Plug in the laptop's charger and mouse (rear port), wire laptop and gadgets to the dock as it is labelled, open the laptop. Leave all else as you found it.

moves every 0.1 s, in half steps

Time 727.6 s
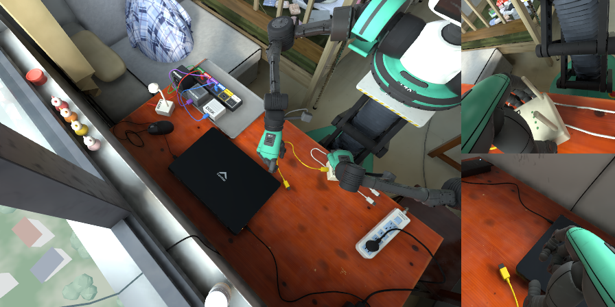C566 R537688322534593483455500411018t517524607i517569607m506543574r490540566l479539560e539649437 L595701322518598497488499401063t515492624i521414625m504414625r488415622l473416610e660660288

Re491450503
Re492452504
Re494452500
Re496454501
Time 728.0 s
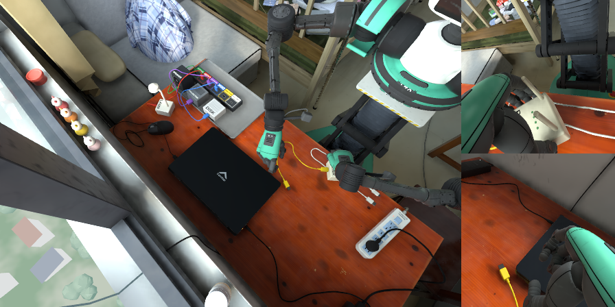C566 R537688322534593483455500411018t517524607i517569607m506543574r490540566l479539560e537639437 L595701322518598497487499401063t515492624i521414625m504414625r488415622l473416610e660660288

R500498500e498466499
Re499482497
hold
hold
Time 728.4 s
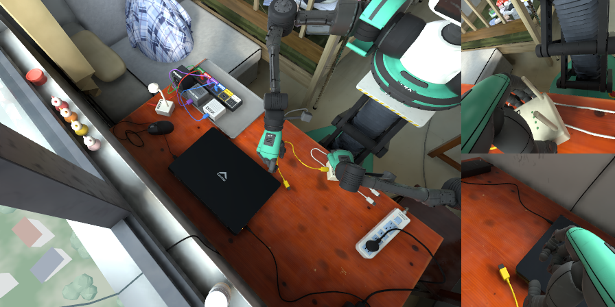C566 R537688322534593483455500411018t517524607i517569607m506543574r490540566l479539560e537634437 L595701322519598497487499401063t515492624i521414625m504414625r488415622l473416610e660660288

L500496500
R500500500499502502500t501503499i500498500
R502502501499510502500t500503499 L505498497
R504506501500518500500t501509497i501493497m500500498r500500498l500500498 L511498491i499535492l502503500
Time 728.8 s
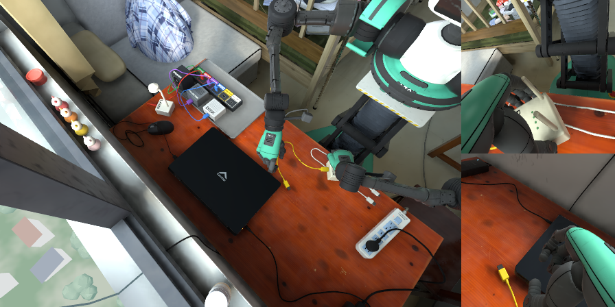C566 R536688322533593483454500411016t517525606i517568607m506543574r490540566l479539560e537634437 L595701322518598497487499401063t515492624i521414625m504414625r488415622l473416610e660660288

R506512500500526500500t499500500i500499500m500500501r499500500l500501500 L514496488500498500500
R508516500500532500500t501505498i501494498m500500499r500500498l500500499 L514496488
R508516500500536500500t500497501i499502502m500500501r500500501l500500501 L515496486
R509516499500538500500t500498501 L517496484500498500500
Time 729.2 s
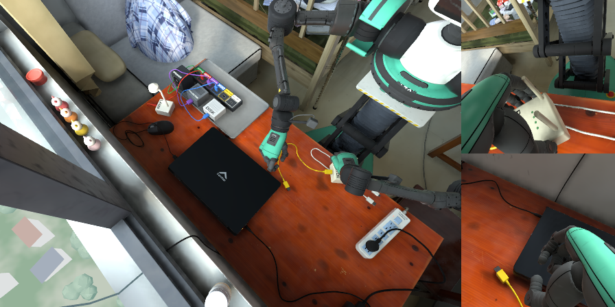C566 R538692322528593475434500425008t518530605i518563606m506543573r490540565l479539559e537635438 L598700319518598497488499401063t515492624i521414625m504414625r488415622l473416609e663660286

R509514499500538500500 L520496483
R509514499500538500500 L520496481
R509516499500538500500 L520496481500498500500
R507516498500538500500 L519496485
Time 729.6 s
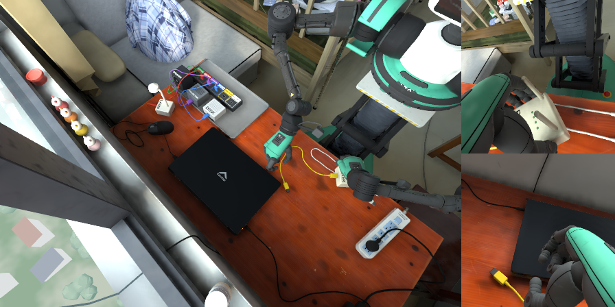C566 R539695322520593469416500446013t517527606i517566608m506543574r490540566l479539559e537638435 L602700316518598497490499401063t515492624i521414625m504414625r488415622l473416609e668660284

R509516499500536500500e499506470 L514498488
R507516498500536500500 L512498489
R509514499500538500500 L512496489500498500500l500504501
R509516499500538500500 L511498491
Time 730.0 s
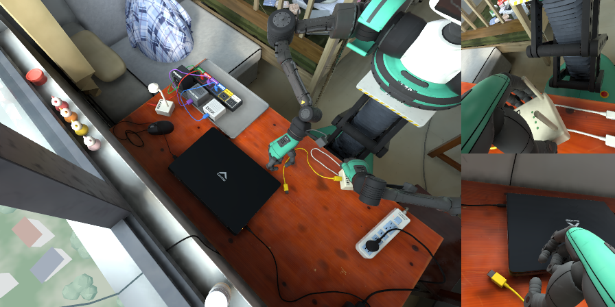C566 R540698321512593465406500466013t517527606i517566608m506543574r490540566l479539559e537640428 L605700313519598497490499400063t515492624i521414625m504414625r488415622l473416609e671659284

R509516497500538500500
R509518497500536500500 L503498499
R509516499500536500500e504512453
R509514499500538500500e507510452
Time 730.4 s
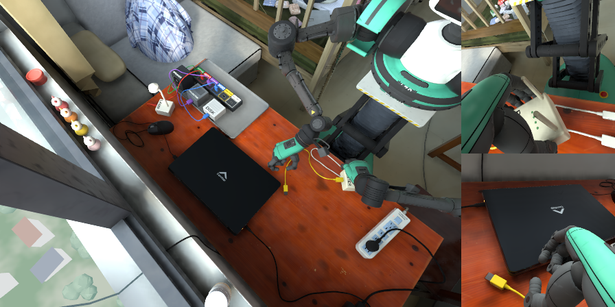C566 R542702320501593462400500497013t517527606i517566608m506543574r490540566l479539559e538643419 L606699312518598498491499400063t515492624i521414625m504414625r488415622l472416610e672659283

R509516497500538500500 Ll502503500
R509516497500536500500
R509518499500536500500
R508514496500536500500
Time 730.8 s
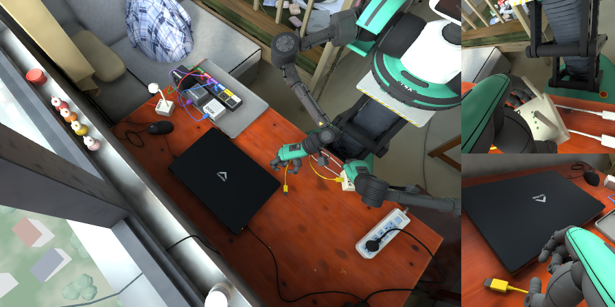C566 R543705320491593463403500524013t517527606i517566608m506543574r490540566l479539559e540647409 L606699312519598498491499400063t515492624i521414625m504414625r488415622l473416609e672659283

R508512496500530500500
R507510498500522500500
R504504501500512500500
hold
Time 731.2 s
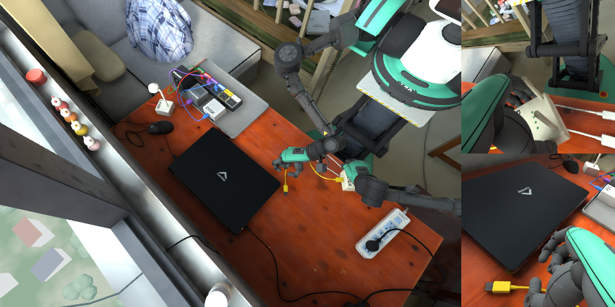C566 R544707319485593465408500539013t517527606i517566608m506543574r490540566l479539559e543650404 L606699312519598498491499400063t515492624i521414625m504414625r488415622l473416609e672659283

hold
R500500500
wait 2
R506508495t500501500e501498490
R509518490t501505498i501495498m500500499r500500499l500500499
